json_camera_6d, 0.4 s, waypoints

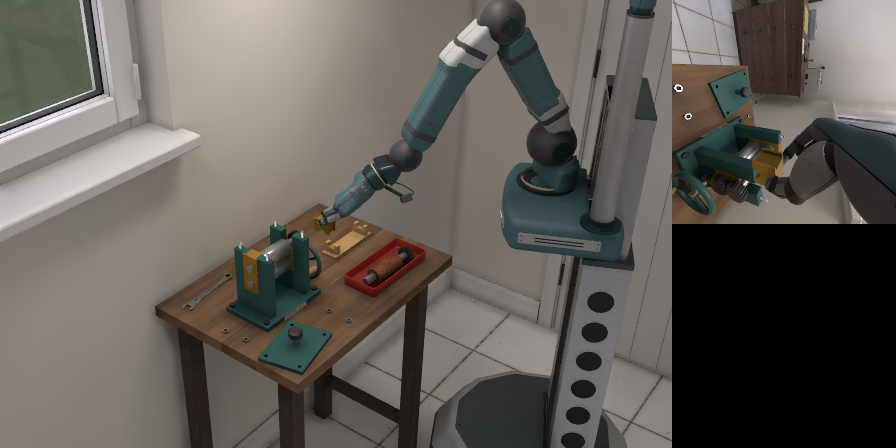R -23 -14 2010, -62 38 69, -53 44 -72, 11, tips 16 28 124, 15 65 125, 7 45 63. Base. Camera 1266, 0 -85 -52
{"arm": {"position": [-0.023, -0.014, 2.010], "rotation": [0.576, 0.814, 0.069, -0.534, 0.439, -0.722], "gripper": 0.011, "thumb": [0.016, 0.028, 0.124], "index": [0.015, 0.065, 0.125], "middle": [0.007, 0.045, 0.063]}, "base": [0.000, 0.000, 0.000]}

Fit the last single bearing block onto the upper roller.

{"arm": {"position": [-0.099, -0.034, 2.033], "rotation": [0.549, 0.836, 0.027, -0.601, 0.416, -0.682], "gripper": 0.000, "thumb": [0.018, 0.056, 0.114], "index": [0.020, 0.038, 0.114], "middle": [0.007, 0.045, 0.063]}, "base": [0.000, 0.000, 0.000]}
